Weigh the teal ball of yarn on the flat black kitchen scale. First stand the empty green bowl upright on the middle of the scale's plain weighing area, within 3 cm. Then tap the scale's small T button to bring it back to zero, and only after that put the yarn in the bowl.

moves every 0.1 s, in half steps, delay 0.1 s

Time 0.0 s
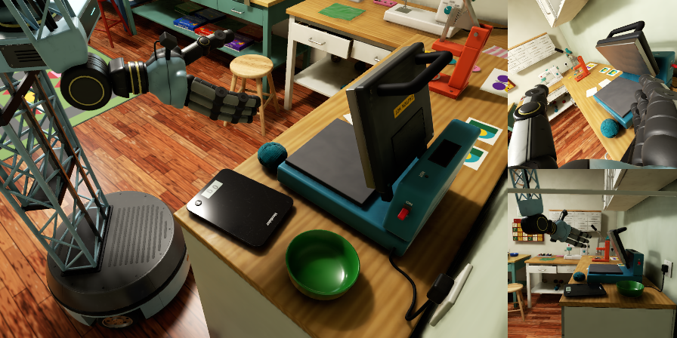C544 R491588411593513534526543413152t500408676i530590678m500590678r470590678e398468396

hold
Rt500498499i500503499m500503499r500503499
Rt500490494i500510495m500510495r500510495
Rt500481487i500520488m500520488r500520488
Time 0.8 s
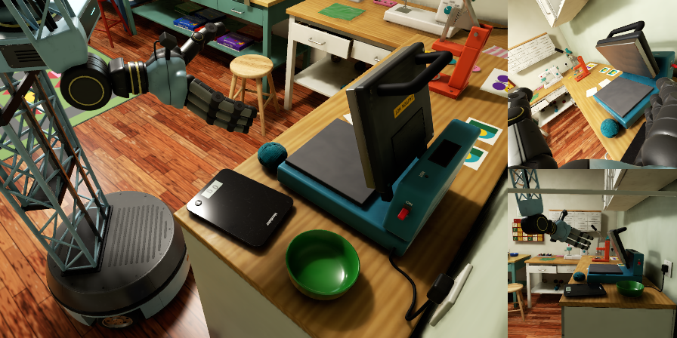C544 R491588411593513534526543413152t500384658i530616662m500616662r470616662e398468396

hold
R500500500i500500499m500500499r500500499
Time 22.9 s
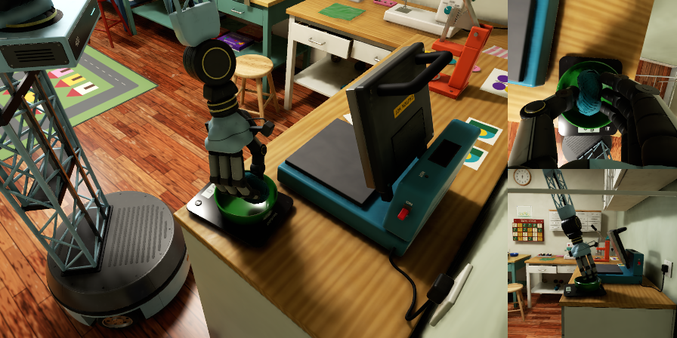C544 R497644384525594476447493416038t500465676i530521678m500526679r470523678e445476436

R500536500t500502499i500500499r500500501
R497530499i500501500
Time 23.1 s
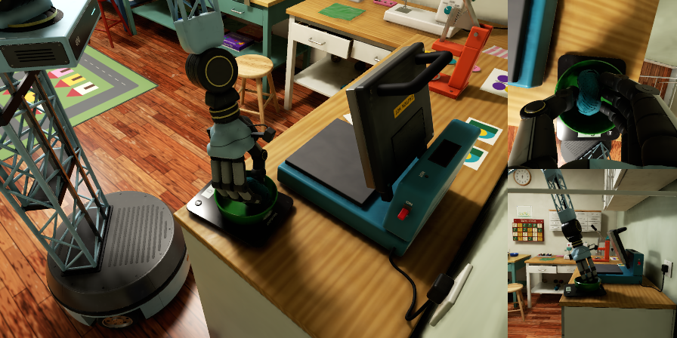C544 R497648384525594476447493416038t500465676i530521678m500526679r470523678e449480438

R498526501
R501518502r500500499
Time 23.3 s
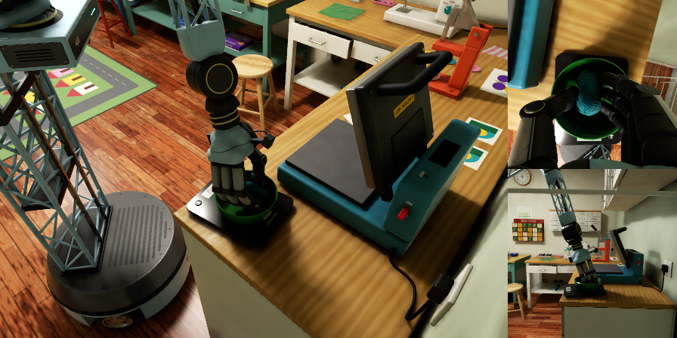C544 R497651384525594476447493416038t500465676i530522678m500526679r470523679e452482440

R500510500i500499500r500499499
Rt500503500
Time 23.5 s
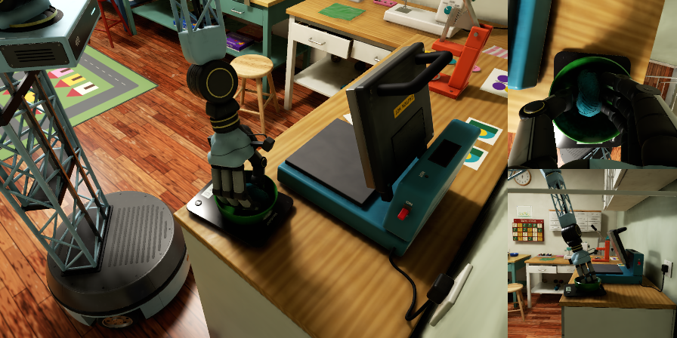C544 R497653384525594476447493416039t500465676i530522678m500527678r470523678e453483441

Rt500505499i500498499m500495499r500498499
Rt500506499i500497500
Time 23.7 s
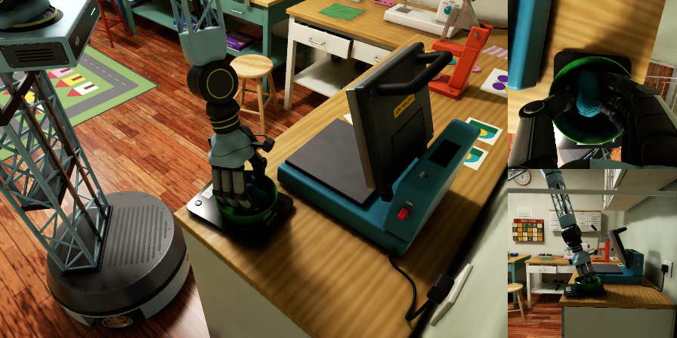C544 R497653384526594476447493416039t500464676i530522678m500527678r470523678e453483441

Rt500505499i500499500m500497499r500499500
R500498500t500499500i500508501m500504500r500507501
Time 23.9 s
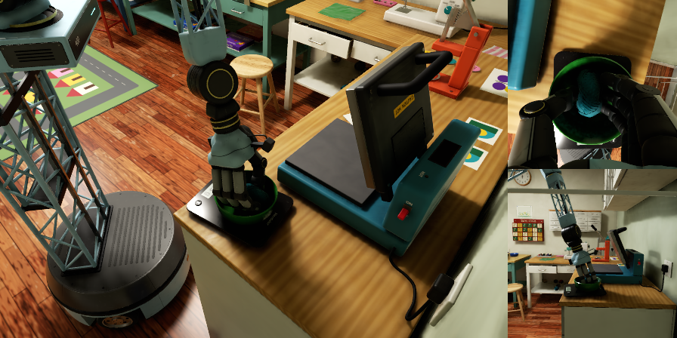C544 R497653384526594476447493416037t500466676i530521678m500526678r470522677e453483441

R500494500t500494500i500516500m500511500r500515501
R500492500t500492500i500518500m500513499r500517500
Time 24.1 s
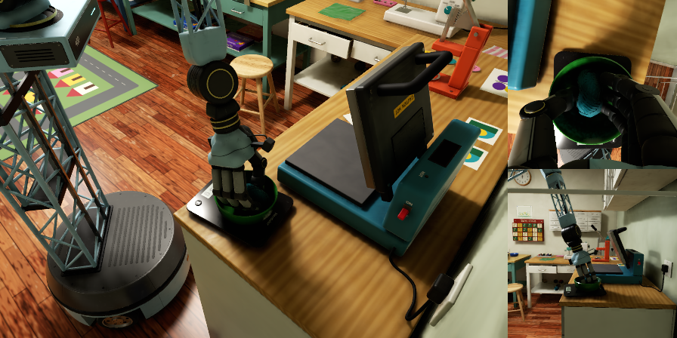C544 R497652384526594476447493416041t500465676i530525678m500530679r470526678e453483441

R497490499t500492500m500511499
R498488501t500494500
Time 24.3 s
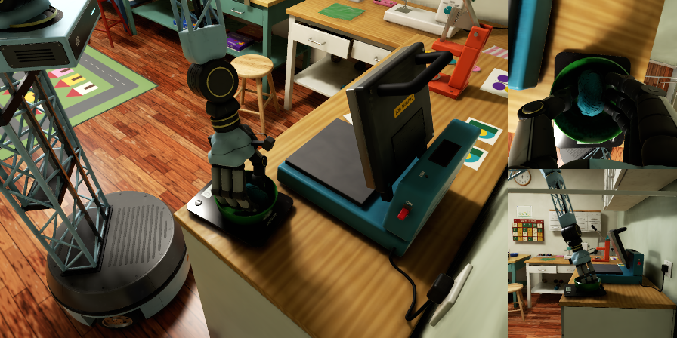C544 R497652384525594476447493416054t500460676i530536678m500537678r470536678e452482440

R498480501m500502500r500504500
R500472500t500497500r500503500
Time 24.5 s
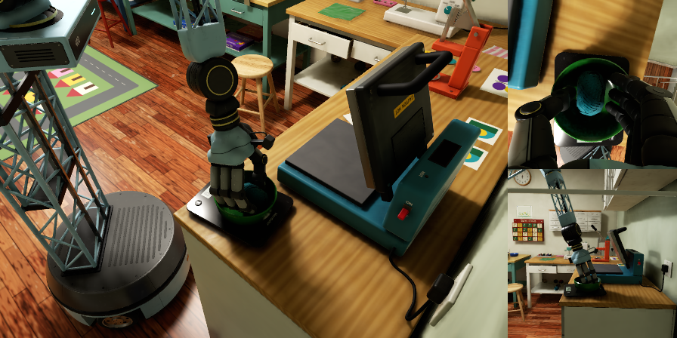C544 R497650384525594476447493416061t500457676i530540678m500542678r470539678e450480440

R500456500t500499500m500499500
R498438501t500501500r500501500
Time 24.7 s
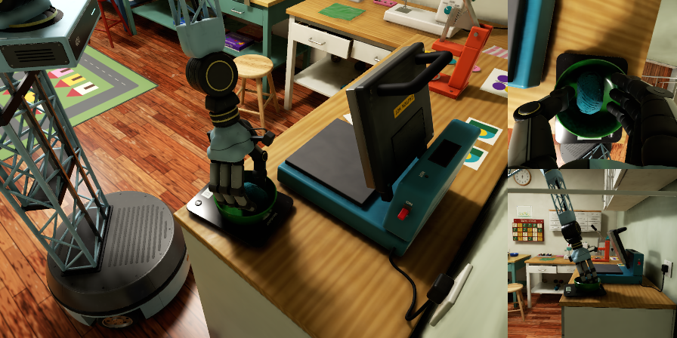C544 R497647384525594475447492416062t500456676i530540678m500541678r470541678e446477437

R493416503501500497500r500499500
R482402510501500491500r500499500
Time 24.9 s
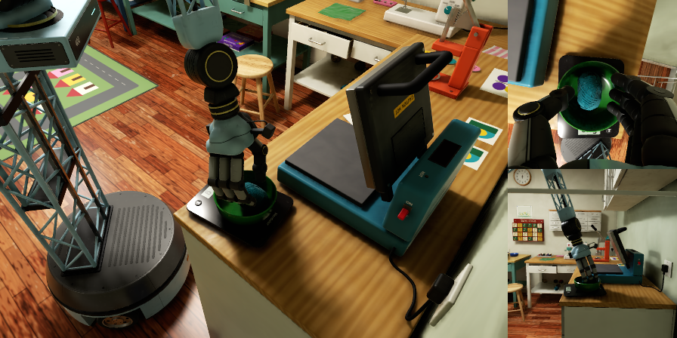C544 R497640384525593475447492416062t500456676i530540678m500541678r470541678e438470433

R470406517501500487500
R467422525499498483500e453440570
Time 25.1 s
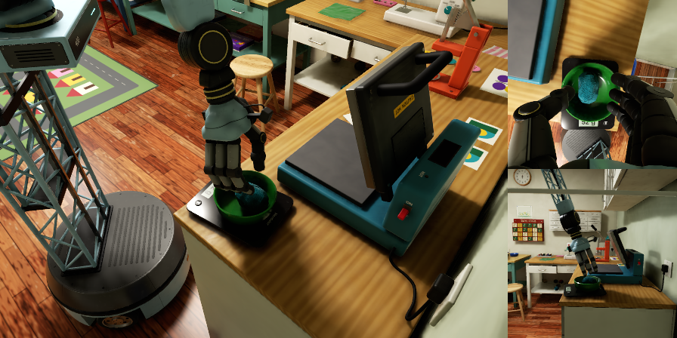C544 R495632385528593475446494416061t500457676i530540678m500541678r470541678e433466434

R466440523499498483500e470456573
R474456515498500486500e481470562
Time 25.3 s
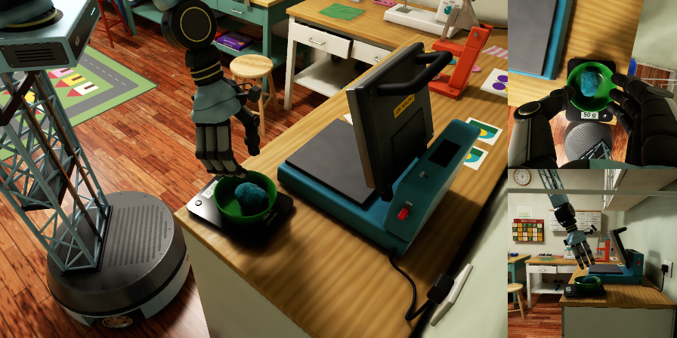C544 R492624387533591475447497416061t500457676i530540678m500541678r470540678e428460441

R481470510499500492500e487480540
R489486505e493490520
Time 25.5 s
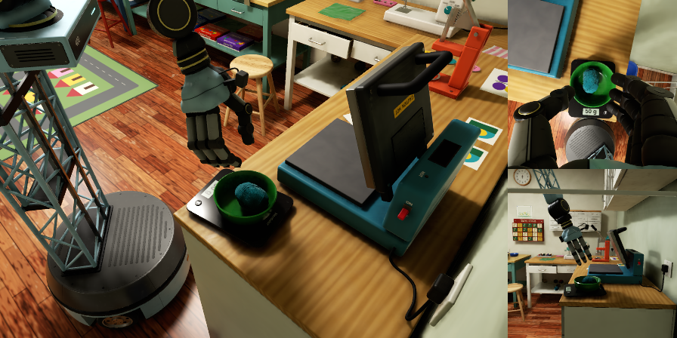C544 R489619389538589475447499415061t500457676i530540678m500541678r470540678e426456447

hold
hold
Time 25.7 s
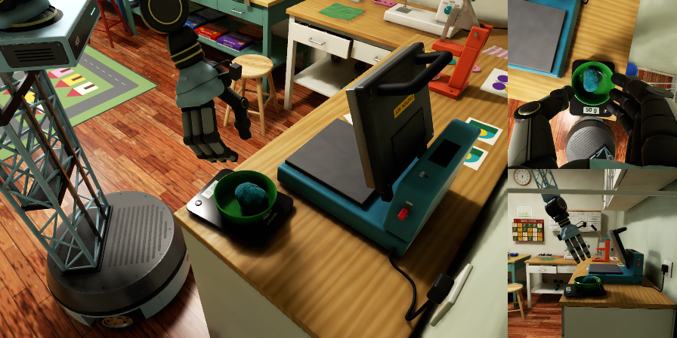C544 R488617390540588475447500415061t500457676i530540678m500541678r470540678e425455450

hold
hold
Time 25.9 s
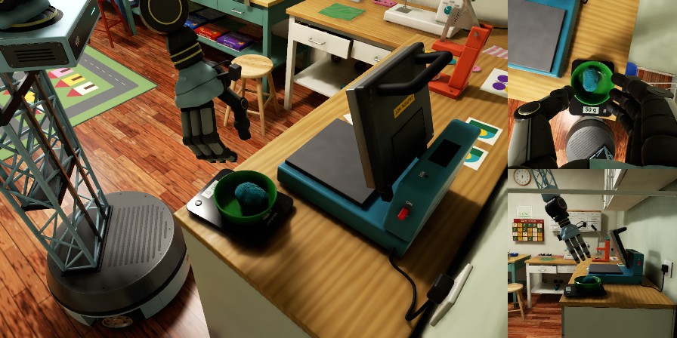C544 R488617390540588475447500415061t500457676i530540678m500541678r470540678e425455450

hold
hold
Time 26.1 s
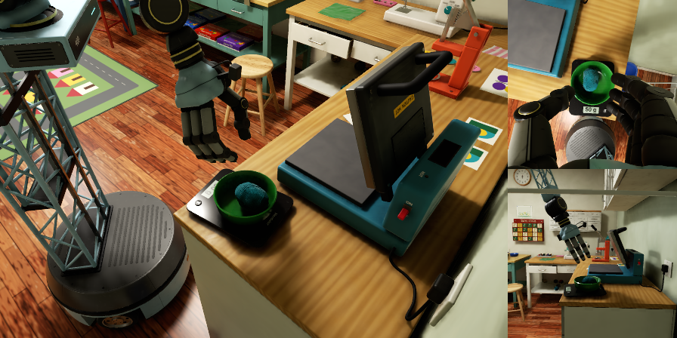C544 R488617390540588475447500415061t500457676i530540678m500541678r470540678e425455450

hold
hold
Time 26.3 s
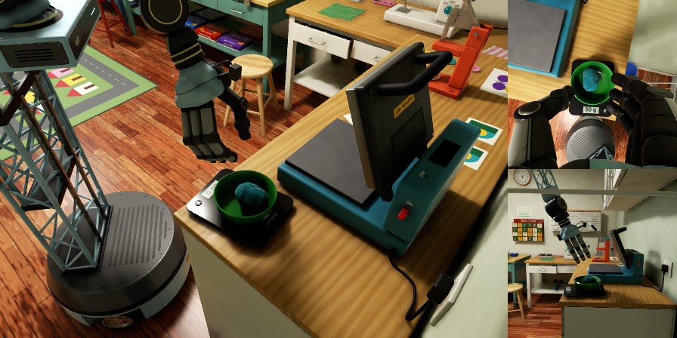C544 R488617390539588475447500415061t500457676i530540678m500541678r470540678e425455450

hold
hold
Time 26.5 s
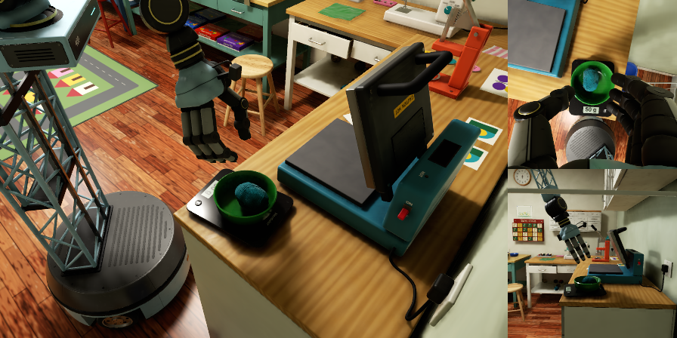C544 R488617390539588475447500415061t500457676i530540678m500541678r470540678e425455450

done
